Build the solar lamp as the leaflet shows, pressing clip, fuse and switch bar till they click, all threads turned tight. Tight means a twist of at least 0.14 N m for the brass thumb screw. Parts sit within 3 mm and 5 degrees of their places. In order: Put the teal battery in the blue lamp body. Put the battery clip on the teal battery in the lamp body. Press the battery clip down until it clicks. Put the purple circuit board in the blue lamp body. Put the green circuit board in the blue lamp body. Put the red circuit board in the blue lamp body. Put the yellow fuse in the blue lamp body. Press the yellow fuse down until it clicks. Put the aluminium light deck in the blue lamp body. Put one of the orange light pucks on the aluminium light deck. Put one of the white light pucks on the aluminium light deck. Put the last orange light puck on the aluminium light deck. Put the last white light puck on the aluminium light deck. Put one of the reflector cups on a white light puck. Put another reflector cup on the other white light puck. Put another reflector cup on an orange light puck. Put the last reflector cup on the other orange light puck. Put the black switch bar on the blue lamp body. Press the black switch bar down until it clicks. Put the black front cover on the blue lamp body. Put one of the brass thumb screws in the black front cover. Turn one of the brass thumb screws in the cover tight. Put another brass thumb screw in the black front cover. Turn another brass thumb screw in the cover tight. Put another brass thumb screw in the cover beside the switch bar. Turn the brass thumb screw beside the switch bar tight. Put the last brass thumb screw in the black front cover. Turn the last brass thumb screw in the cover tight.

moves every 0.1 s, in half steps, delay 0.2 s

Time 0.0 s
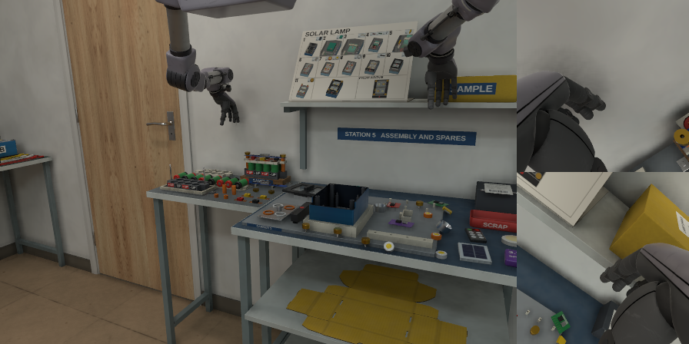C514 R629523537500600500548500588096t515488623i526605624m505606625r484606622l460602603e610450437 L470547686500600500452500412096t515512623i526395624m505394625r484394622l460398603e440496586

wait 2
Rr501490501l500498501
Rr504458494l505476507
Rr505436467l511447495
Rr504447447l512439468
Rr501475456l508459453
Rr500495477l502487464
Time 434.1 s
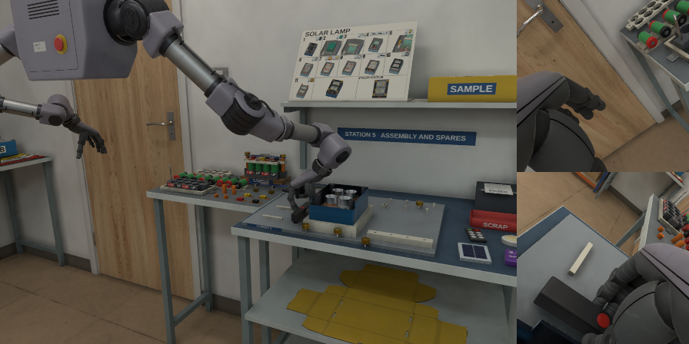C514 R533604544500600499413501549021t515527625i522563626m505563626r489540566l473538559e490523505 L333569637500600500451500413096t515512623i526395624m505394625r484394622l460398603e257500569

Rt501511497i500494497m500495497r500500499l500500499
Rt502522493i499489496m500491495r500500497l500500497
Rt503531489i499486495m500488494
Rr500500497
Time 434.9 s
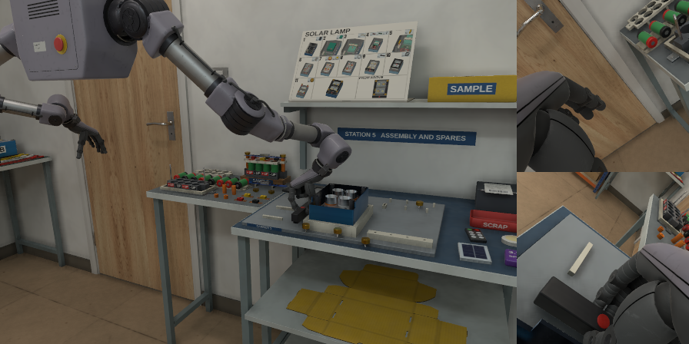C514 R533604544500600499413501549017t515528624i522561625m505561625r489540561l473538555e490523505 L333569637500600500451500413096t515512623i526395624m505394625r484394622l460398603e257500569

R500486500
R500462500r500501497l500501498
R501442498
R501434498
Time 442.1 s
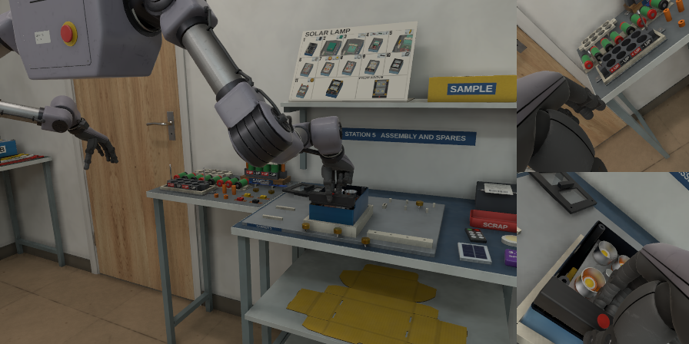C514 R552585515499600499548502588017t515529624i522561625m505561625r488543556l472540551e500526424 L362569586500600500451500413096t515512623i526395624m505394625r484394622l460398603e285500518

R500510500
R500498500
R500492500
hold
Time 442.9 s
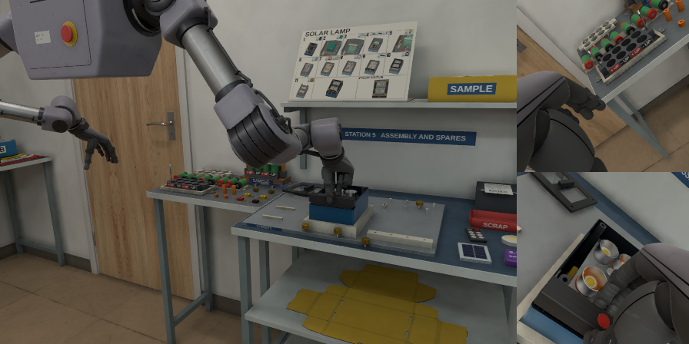C514 R552585515499600499548502588017t515529624i522561625m505561626r488543556l472540551e500527425 L362569586500600500451500413096t515512623i526395624m505394625r484394622l460398603e285500518

R500490500
hold
hold
hold
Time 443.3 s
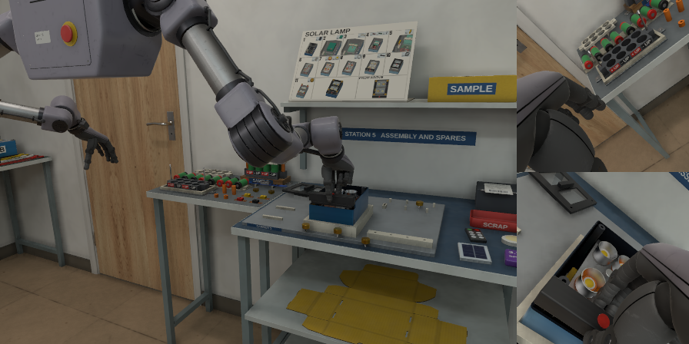C514 R552584515499600499548502588017t515529624i522561625m505561625r488543556l472540551e501526424 L362569586500600500451500413096t515512623i526395624m505394625r484394622l460398603e285500518

hold
R500500500503498499500
R498502499
R498502499501498498500
hold
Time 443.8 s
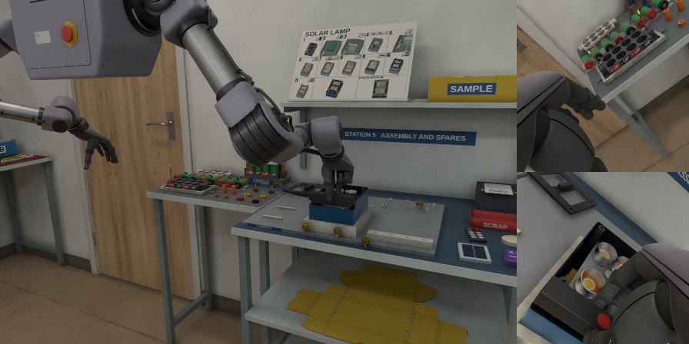C514 R551584515499600500547500588017t515529624i522561625m505561626r488543556l472540551e501526423 L362569586500600500451500413096t515512623i526395624m505394625r484394622l460398603e285500518

R499504502
R500508500
R500510500
R500510500
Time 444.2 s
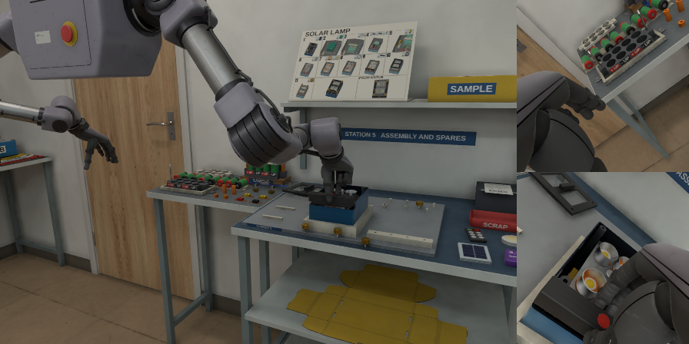C514 R551585515500600500547500588017t515529624i522561625m505561625r488543556l472540551e500527424 L362569586500600500451500413096t515512623i526395624m505394625r484394622l460398603e285500518

R500510500
R500510500
hold
R500500500
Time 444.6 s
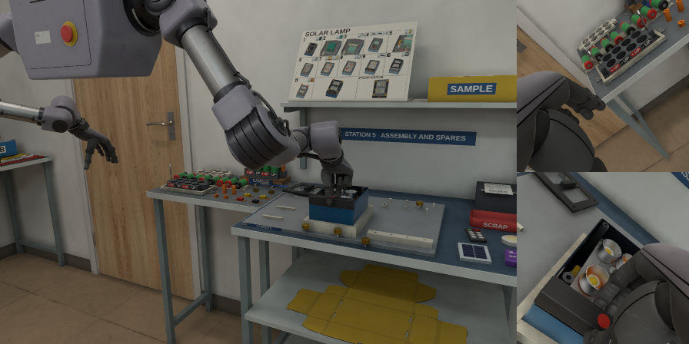C514 R551587515500600500547500589017t515529624i522561625m505561625r488543556l472540551e499528425 L362569586500600500451500413096t515512623i526395624m505394625r484394622l460398603e285500518

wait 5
Rt505536484i498480492m500483492
R498504499t505540481i498478491m500481491
R498506499
R498508499
R501510498t505540480
R499514497
R499514497
hold
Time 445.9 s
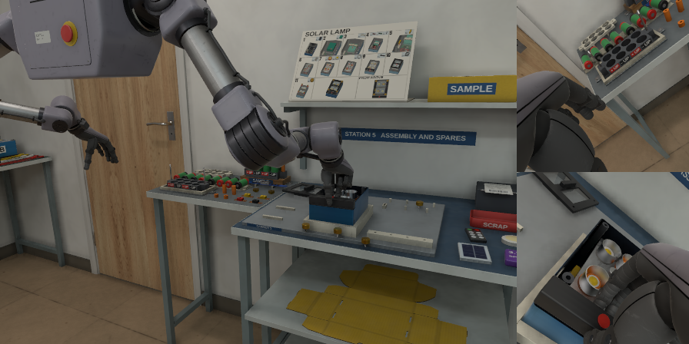C514 R551587516500600500546500589016t515529624i522560625m505560625r488543556l472540551e498528425 L362569586500600500451500413096t515512623i526395624m505394625r484394622l460398603e285500518

hold
R498506499500500500500
R498500499t504531487i499483493m500486493
R498498499t501511497i500494498m500495498
Rt500499500i500500499m500499500
R500500500i500501500m500501500
Rt500499500
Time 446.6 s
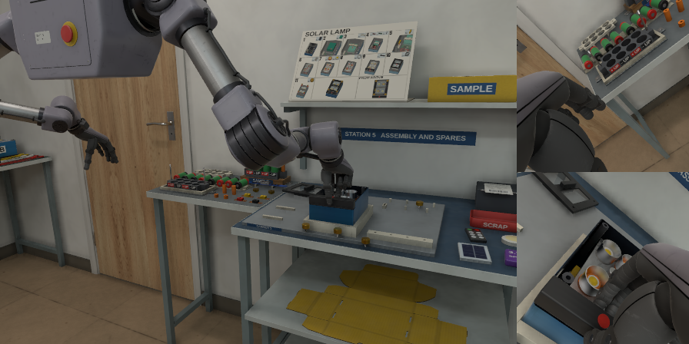C514 R551587515500600500546500589018t515528624i522561625m505561626r488543556l472540551e499527424 L362569586500600500451500413096t515512623i526395624m505394625r484394622l460398603e285500518

Ri500501500m500501499
Rt500498500i500503500m500503500
Rt500495500i501508500m500508500r500499503l500499502
Rt500494500i501508500m500509500r500499505l501498505
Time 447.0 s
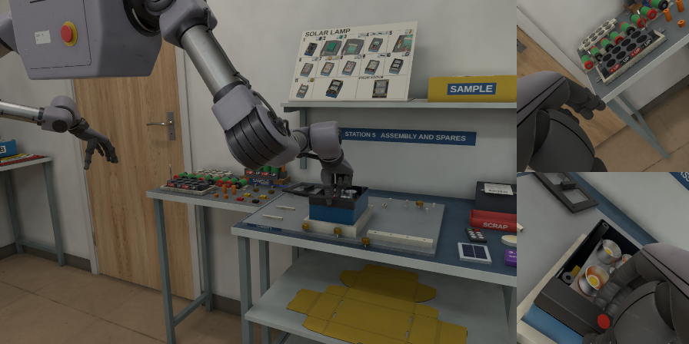C514 R551587515500600500546500589022t515526624i522563625m505563625r488543556l472540551e499527424 L362569586500600500451500413096t515512623i526395624m505394625r484394622l460398603e285500518

Rt500497500m500506500r500499505l501498507
Rt500500501i500502500r500499505
Rt500501500r500499505l500500504
Rt500501500r500498504
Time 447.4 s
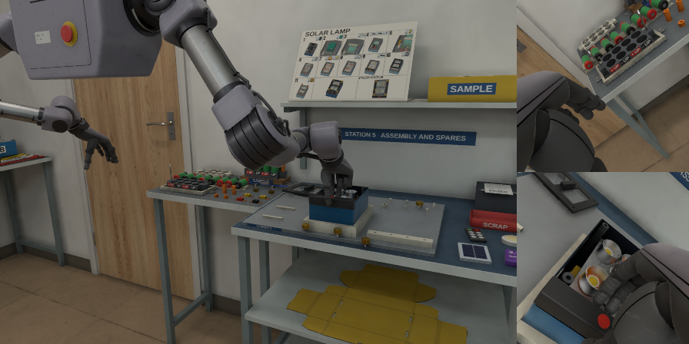C514 R551587515500600500546500589035t515521624i523571625m505571626r488542562l473538557e499527424 L362569586500600500451500413096t515512623i526395624m505394625r484394622l460398603e285500518

hold
Rl500500501
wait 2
R500488500
R500476500
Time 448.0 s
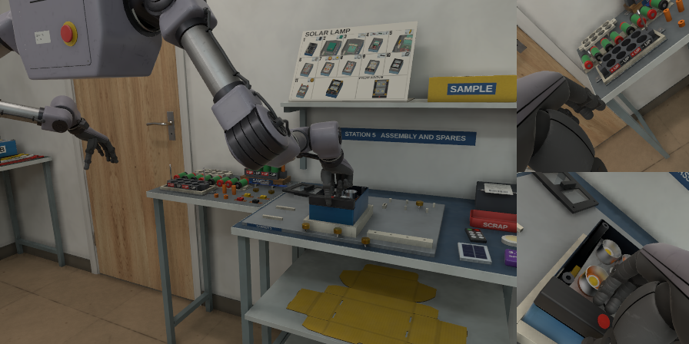C514 R551587515500600500546500589034t515522624i523571625m505571626r489540566l473538560e499527424 L362569586500600500451500413096t515512623i526395624m505394625r484394622l460398603e285500518

R501468498
R500468500
R500470500
R500472500
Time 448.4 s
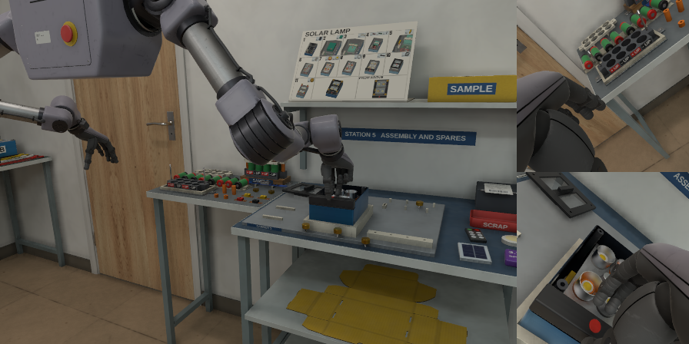C514 R551581515500600500546500589034t515522624i523571625m505571626r489540566l473538560e502524422 L362569586500600500451500413096t515512623i526395624m505394625r484394622l460398603e285500518

R500482500
R500492500500498500500t500499500i500502500m500502500
R500500500500484500500t500498500
R500500500500470500500
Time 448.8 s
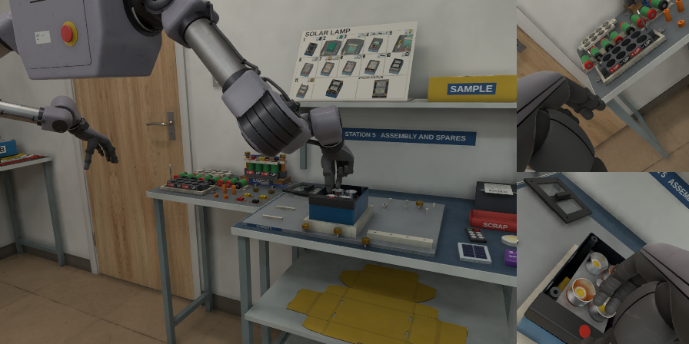C514 R551577515500600500546500589034t515522624i523571625m505572626r489540566l473538560e505521420 L362569586500600500451500413096t515512623i526395624m505394625r484394622l460398603e285500518

R503500499500462500500i500501500
R501500498500462500500
R500500500500462500500
R500500500500460500500
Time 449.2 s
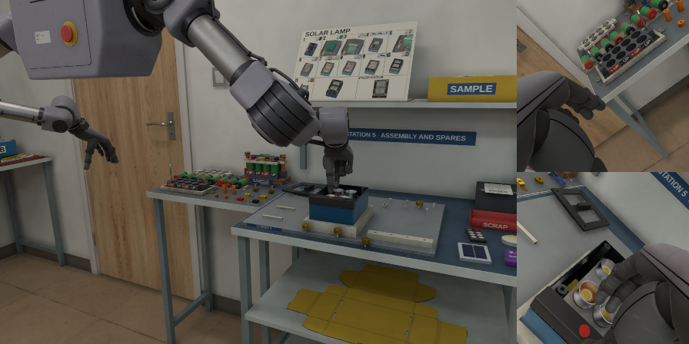C514 R551577515500600500524500597038t515521624i523573626m505573626r489540566l473538560e511515419 L362569586500600500451500413096t515512623i526395624m505394625r484394622l460398603e285500518

R500498500500460500500
R500498500500460500500
R501500498500460500500
R500500500500460500500
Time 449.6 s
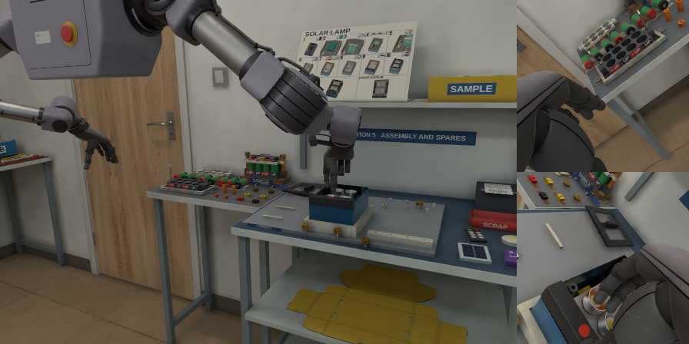C514 R551577515501600500496500600038t515521624i523573626m505573626r489540566l473538560e516511421 L362569586500600500451500413096t515512623i526395624m505394625r484394622l460398603e285500518

R500500500500462500500
R500500500499460502500
R500500500499460502500
R500500500500460500500
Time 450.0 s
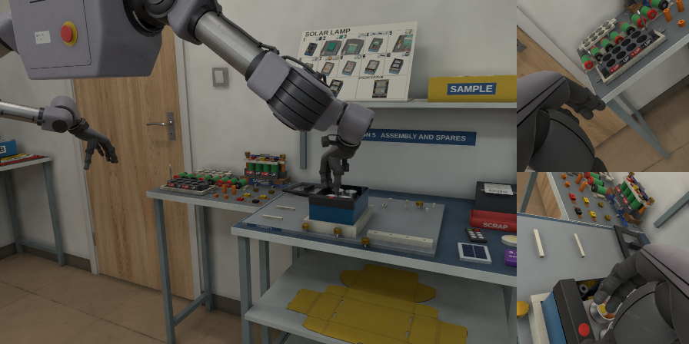C514 R551577515500600500468500595038t515521624i523573626m505573626r489540566l473538560e519511426 L362569586500600500451500413096t515512623i526395624m505394625r484394622l460398603e285500518

R498500499500462500500
R499500497500462500500
R501500498500462500500
R500500500500460500500
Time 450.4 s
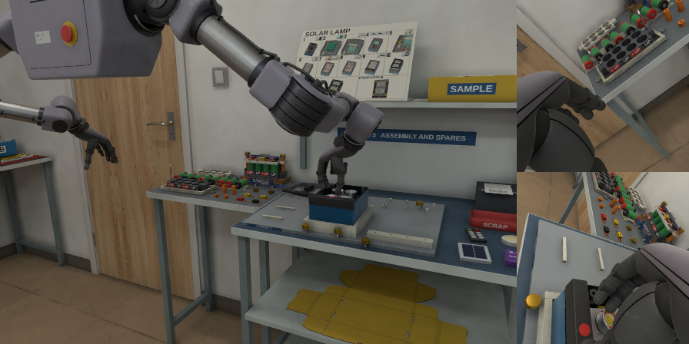C514 R551577515500600501443499582038t515521624i523573626m505573626r489540566l473538560e520515433 L362569586500600500451500413096t515512623i526395624m505394625r484394622l460398603e285500518

R500500500498460499500
R500500500498462499500
R500500500498462499500
R500502500498464499500
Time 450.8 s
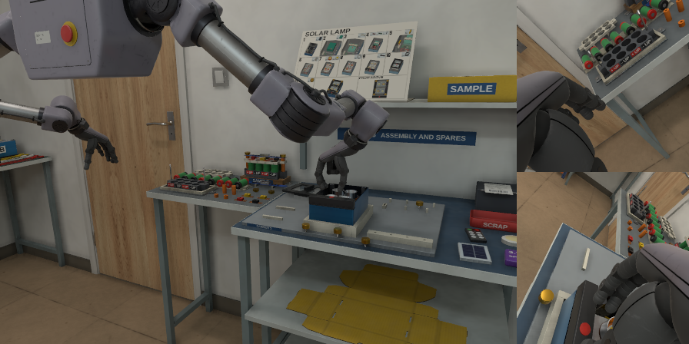C514 R551577515500600501422500563038t515521624i523573626m505573626r489540566l473538560e520519442 L362569586500600500451500413096t515512623i526395624m505394625r484394622l460398603e285500518

R500514500499476502500
R500524500
R500520500
hold
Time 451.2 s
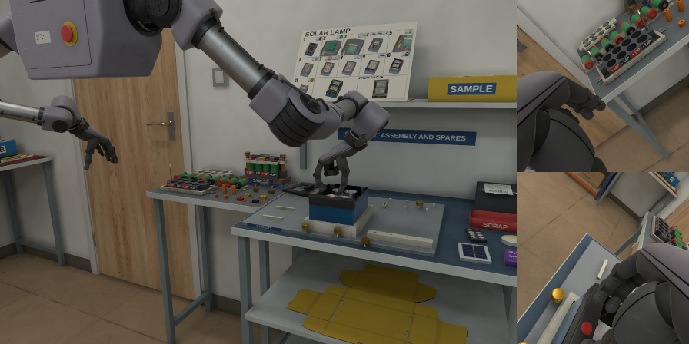C514 R551580515499600501412499548038t515521624i523573626m505573626r489540566l473538560e519522449 L362569586500600500451500413096t515512623i526395624m505394625r484394622l460398603e285500518

hold
Rt500502500i500498500m500498500
Rt500503500
Rt501514497i499493499m500493498r500501499l500500498
Rt500502500i500497500m500497500r500500501l500499500
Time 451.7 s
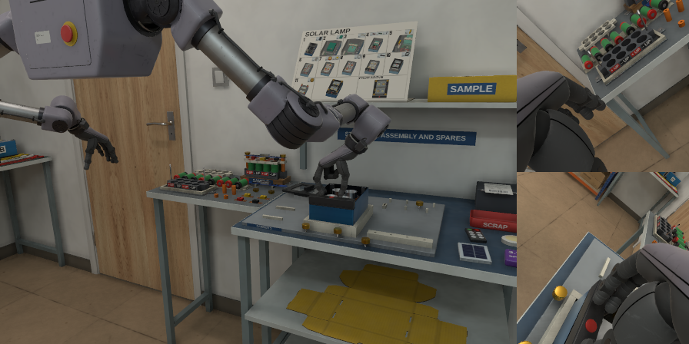C514 R551581515499600500413499549035t515522624i523572625m505572626r489540566l473538560e518523450 L362569586500600500451500413096t515512623i526395624m505394625r484394622l460398603e285500518

Rt500509498i500494499m500494498r500500499l500500499
Rt499495501i500501500m500501500r500500501l500500501
Rm500502500
Rm500503501
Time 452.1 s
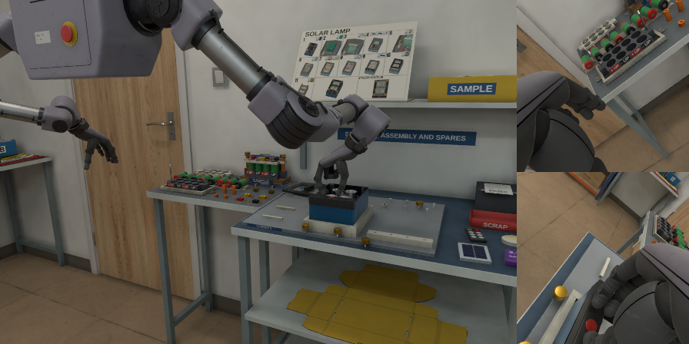C514 R551581515500600500413499549022t515530623i522567625m505566624r489540565l473538559e518523450 L362569586500600500451500413096t515512623i526395624m505394625r484394622l460398603e285500518

hold
hold
R500504500
R500506500
R500508500
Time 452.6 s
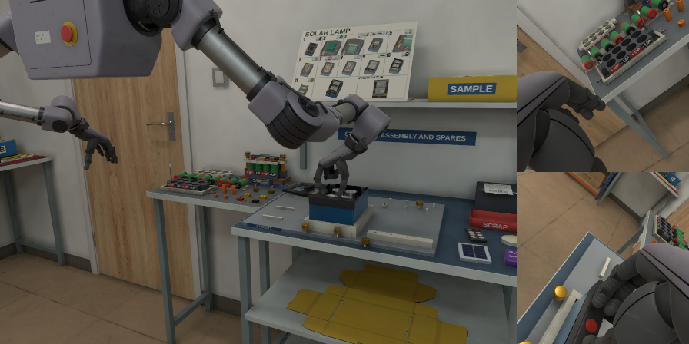C514 R551581515500600500413499549030t515524624i522569625m505569625r489540566l473538559e518523450 L362569586500600500451500413096t515512623i526395624m505394625r484394622l460398603e285500518

R500508500
R500508500
R500510500
R498514499
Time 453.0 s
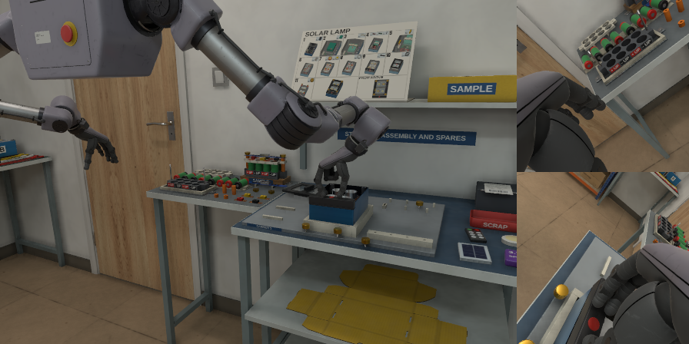C514 R551582515500600500413500549029t515525624i522569625m505569625r489540566l473538559e518523451 L362569586500600500451500413096t515512623i526395624m505394625r484394622l460398603e285500518

R498516499500500500500t500499501
R498520499t500503500i500499500m500498500
R496522500t500509499i500496500m500495499r500500497l500500498
R496524500t501515496i499492498m500492497
R496528500m500494498r500500497l500500497
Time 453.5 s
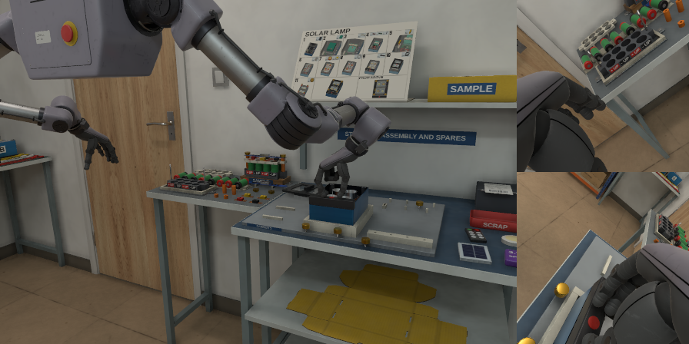C514 R552582515500600500412500548028t516526624i523570625m505569625r489540566l473538559e518524451 L362569586500600500451500413096t515512623i526395624m505394625r484394622l460398603e285500518

R494532499t500510498i499492499m500498500r500500497
R497502501500500500500t500499500i500496500m500502501r500500497l500500498
R501500498t499494502i500498501m500503501l500500498
Ri500499501r500500497l500500498
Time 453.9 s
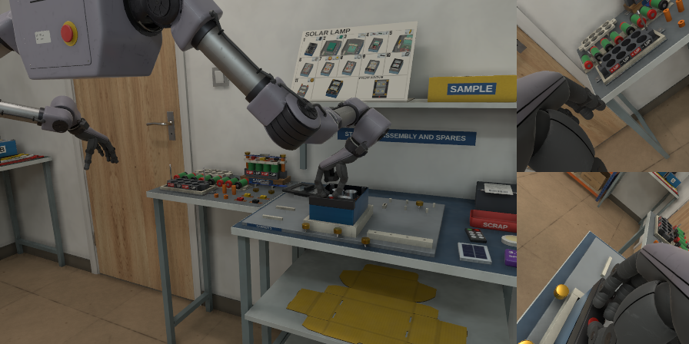C514 R551583515498600500412498548012t516538621i522567623m505563623r489540562l473538556e518524452 L362569586500600500451500413096t515512623i526395624m505394625r484394622l460398603e285500518

Rl500500498
R500502500r500501498l500501498
hold
Ri500501500m500501500r500501499
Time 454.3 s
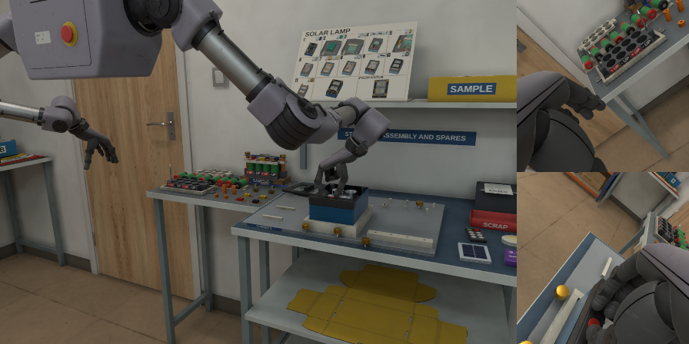C514 R551582515498600500412499548017t515533622i522565625m505565624r488541558l473538554e518524452 L362569586500600500451500413096t515512623i526395624m505394625r484394622l460398603e285500518

R501496498499502497500t500497501i500502500m500502501r500501500l500501499
R501486498t500496501r500500501l500500501
R501484498501500498500t500496501i500502501m500502501r500500502
R500490500t500494501i500503501m500503501r500498507l500499507
Rr500498507l500499506
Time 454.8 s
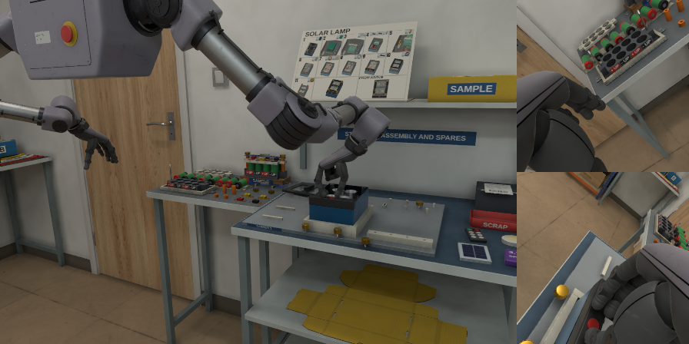C514 R551581515500600500413500549022t515530623i522567625m505567625r488542558l473539553e518523450 L362569586500600500451500413096t515512623i526395624m505394625r484394622l460398603e285500518

Rr500499505
Rr500500502
R500498500
R500482500r500500501
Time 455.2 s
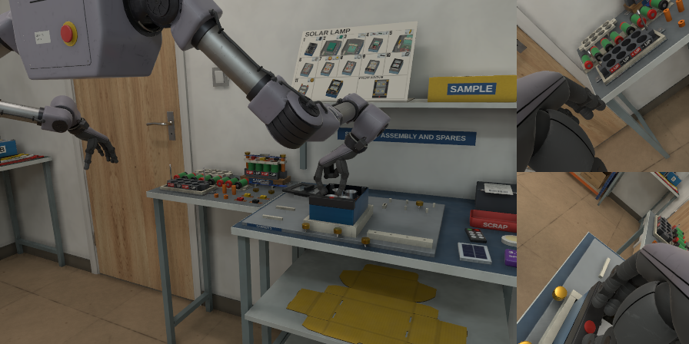C514 R551580515500600500412500548029t515525624i522569626m505570626r489540565l473538559e518523450 L362569586500600500451500413096t515512623i526395624m505394625r484394622l460398603e285500518

R500464500499498502500
R502466501
R501484503501500503500
hold
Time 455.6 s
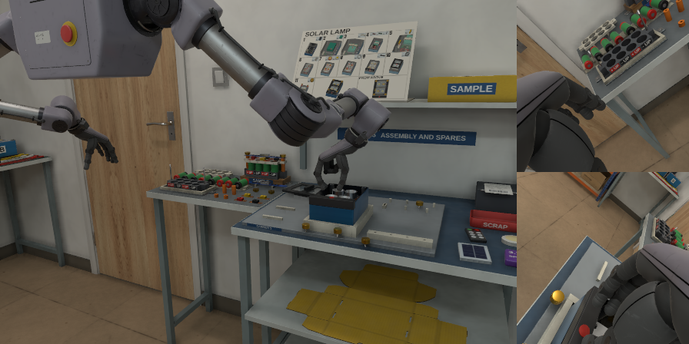C514 R551575515499600500412499548030t515525624i522569626m505570626r489540566l473538559e520521448 L362569586500600500451500413096t515512623i526395624m505394625r484394622l460398603e285500518

hold
hold
R500500500 B505496500
B515488500
B528478500
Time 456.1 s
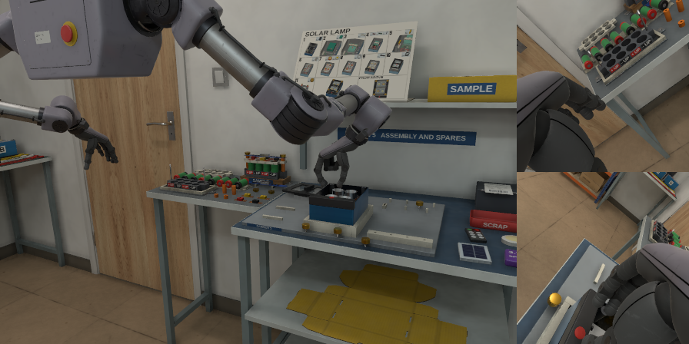C514 R551574515498600500412498548030t515525624i522569626m505570626r489540566l473538559e521520449 L362569586500600500451500413096t515512623i526395624m505394625r484394622l460398603e286500519

B539470500
B545465501
B546464501
B543466501
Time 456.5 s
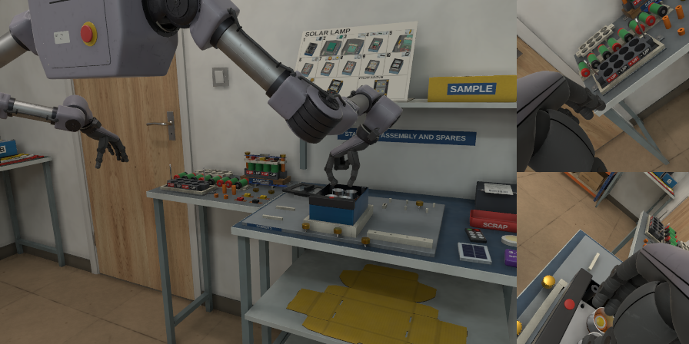C514 R565574521499600500412499548030t515525624i522569626m505570626r489540566l473538559e538520455 L376569592500600500451500413096t515512623i526395624m505394625r484394622l460398603e302500525

B536471500
B526479500
B514489500
hold
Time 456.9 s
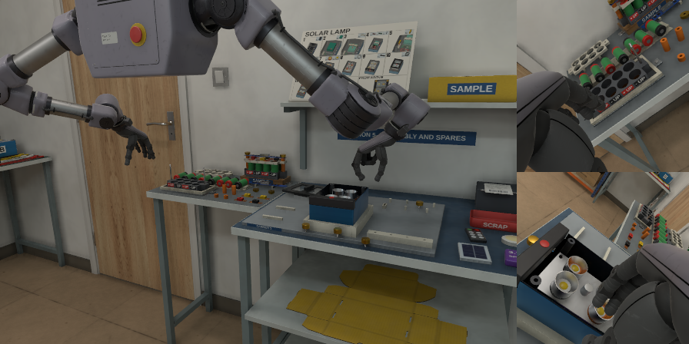C514 R586574530499600500412499548030t515525624i522569626m505570626r489540566l473538559e556520463 L396569600500600500451500413096t515512623i526395624m505394625r484394622l460398603e321500532

hold
hold
hold
hold
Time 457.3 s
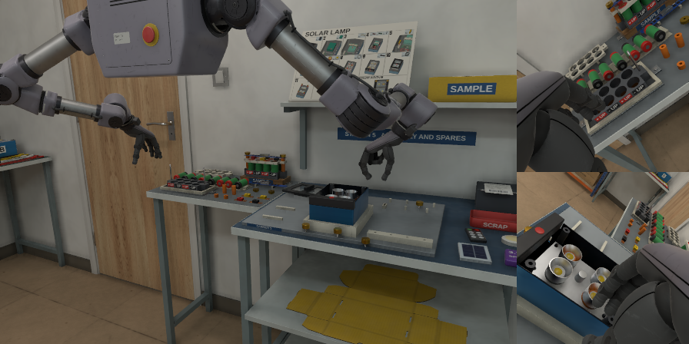C514 R587575530498600500412498548030t515525624i522569626m505570626r489540566l473538559e557520464 L398569601500600500451500413096t515512623i526395624m505394625r484394622l460398603e322500533

hold
R481510540504504497500t500499500
R463520580506506496500i500501500m500501500
R450524602509508495500
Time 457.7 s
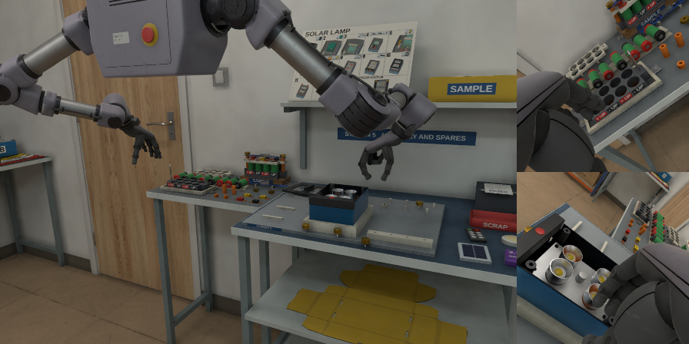C514 R587575531499600500412499548030t515525624i522569626m505570626r489540566l473538559e556522465 L398569601500600500451500413096t515512623i526395624m505394625r484394622l460398603e322500533

R451524601508508493500t500499500
R454524598508508493500
R453524602510508494500
R452524603510508494500
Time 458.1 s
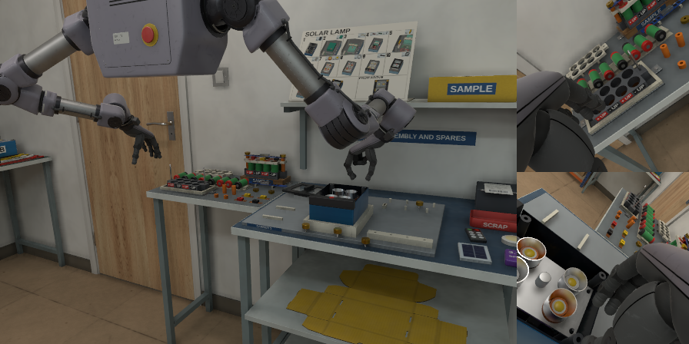C514 R578580551503600506415499553032t515524624i523570626m505570626r489540566l473538559e545532480 L398569601500600500451500413096t515512623i526395624m505394625r484394622l460398603e322500533

R451524601508508493500
R453524597508506493500
R453524597508506493500
R451526601508508493500
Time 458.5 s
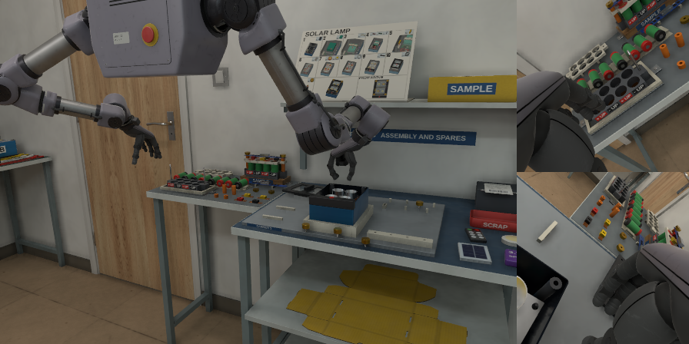C514 R568585572507599511418499557032t515523624i523570626m505571626r489540566l473538559e533537497 L398569601500600500451500413096t515512623i526395624m505394625r484394622l460398603e322500533

R452524599508508493500
R453524597508508493500
R454524598508508493500
R451526601508508493500
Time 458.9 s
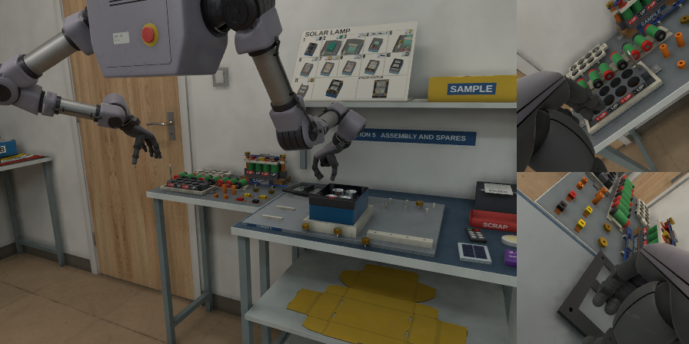C514 R558590592512598516421500561032t515523624i523570626m505571626r489540566l473538559e522536512 L398569601500600500451500413096t515512623i526395624m505394625r484394622l460398603e322500533

R454524593508508493500
R472514558
R490504520
R503502499501500498500
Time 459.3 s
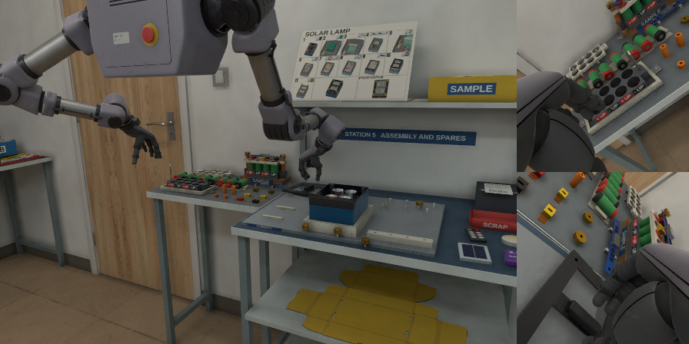C514 R549595612517596520424500565032t515523624i523570626m505571626r489540566l473538559e516530526 L398569601500600500451500413096t515512623i526395624m505394625r484394622l460398603e322500533

hold
hold
R500522500
R501542498
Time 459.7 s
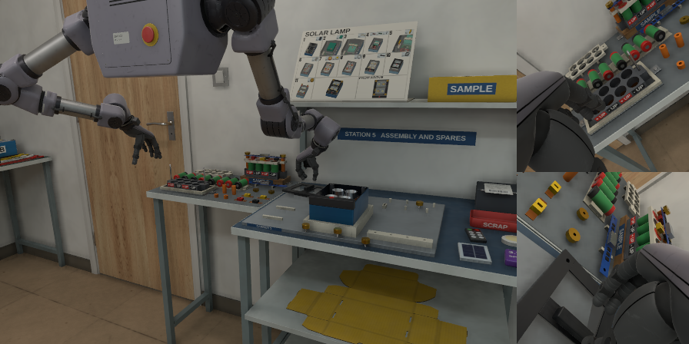C514 R549595613518596521424500566032t515523624i523570626m505571626r489540566l473538559e516530526 L398569601500600500451500413096t515512623i526395624m505394625r484394622l460398603e322500533

R501546498
R500534500
R500518500
R500506500500502500500
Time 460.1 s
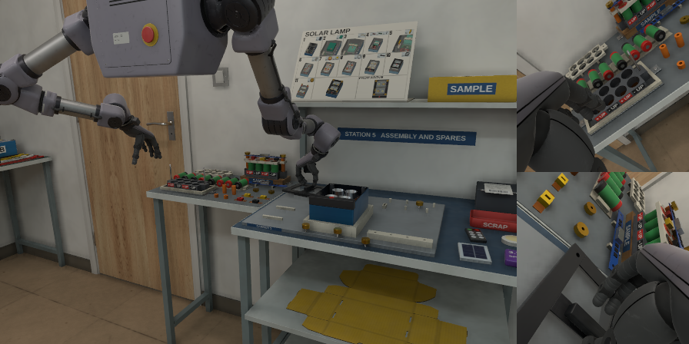C514 R549602613518596521424500566032t515523624i523570626m505571626r489540566l473538559e517528528 L398569601500600500451500413096t515512623i526395624m505394625r484394622l460398603e322500533

hold
hold
hold
Rt500503500i500496500m500496500
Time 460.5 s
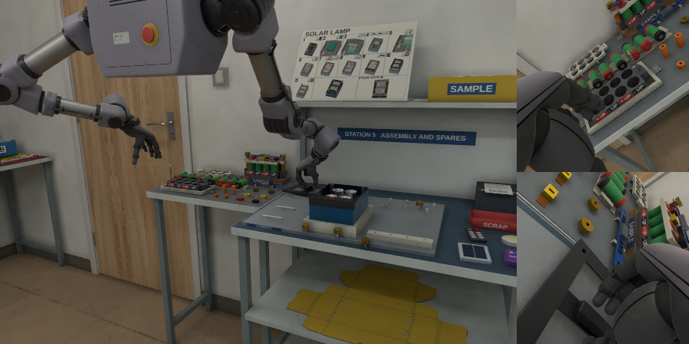C514 R549604613518596521425500566032t515523624i523570625m505570626r489540566l473538559e517528528 L398569601500600500451500413096t515512623i526395624m505394625r484394622l460398603e322500533

Rt500505500i500495500m500494500
Ri499495500
Rt500504500i499494500m500494500
Rt500504500i499494500m500494500
Rt500504500i499494500m500494500
Rt500504500i499494499m500494499
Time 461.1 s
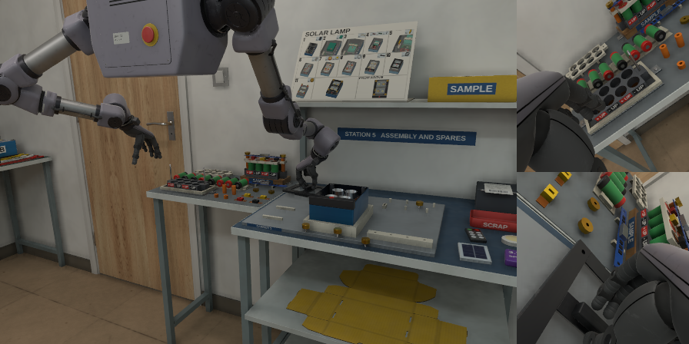C514 R549604613518596521425500566020t515529624i522564626m505563626r489540566l473538559e517528528 L398569601500600500451500413096t515512623i526395624m505394625r484394622l460398603e322500533

Rt500499500i499494500m500494500
Ri499494500m500494500
Ri500495500m500500499
Rt501509498i500499499m500498498r500500499
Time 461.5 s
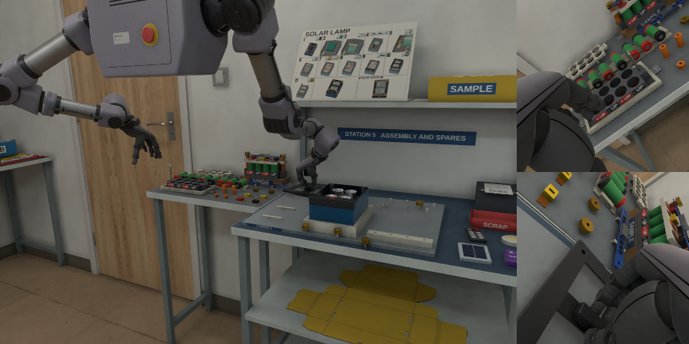C514 R549604613518596521425500566012t515530625i521557626m505557626r489540566l473538559e517528528 L398569601500600500451500413096t515512623i526395624m505394625r484394622l460398603e322500533

Rt502521494i500495497m500494496r500500497l500500498
Rt503530489i499490495m500488494
Rt503529488i499487494m500487493r500500497l500500497
Rt503527489m500486493r500500497
